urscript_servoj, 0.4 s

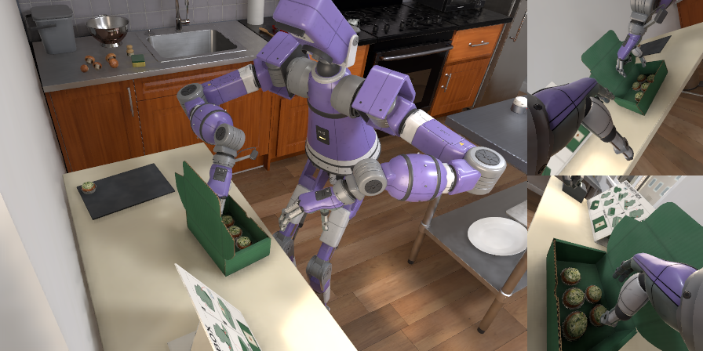R joints 85 42 -76 120 35 -68 44, 495 -47 952, 17 -4 -98, 82 56 12, 76, tips 15 1 124, 24 92 125, 7 92 125, -10 40 66. L joints 64 82 -45 130 86 -44 -4, 417 202 1016, 11 -13 -99, -66 73 -17, 96, tips 15 12 123, 21 -104 125, 4 -106 126, -13 -106 122. Torso joints 458. Base. Camera 1111 615 1772, -62 -50 -60, -66 75 5
servoj([1.4871, 0.7311, -1.3297, 2.1006, 0.6027, -1.1786, 0.7713]) # right
rq_move(53) # right
set_thumb([0.015, 0.001, 0.124]) # right
set_index([0.024, 0.092, 0.125]) # right
set_middle([0.007, 0.092, 0.125]) # right
set_ring([-0.010, 0.040, 0.066]) # right
servoj([1.1114, 1.4261, -0.7882, 2.2662, 1.4940, -0.7704, -0.0638]) # left
rq_move(0) # left
set_thumb([0.015, 0.012, 0.123]) # left
set_index([0.021, -0.104, 0.125]) # left
set_middle([0.004, -0.106, 0.126]) # left
set_ring([-0.013, -0.106, 0.122]) # left
set_torso([0.458])
set_base([0.000, 0.000, 0.0000])

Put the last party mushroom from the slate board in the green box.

servoj([1.4130, 1.0430, -1.2773, 2.2977, 0.5925, -1.1409, 0.8489]) # right
rq_move(54) # right
servoj([1.1102, 1.4253, -0.7894, 2.2658, 1.4915, -0.7702, -0.0632]) # left
set_index([0.021, -0.106, 0.124]) # left
set_ring([-0.013, -0.107, 0.122]) # left
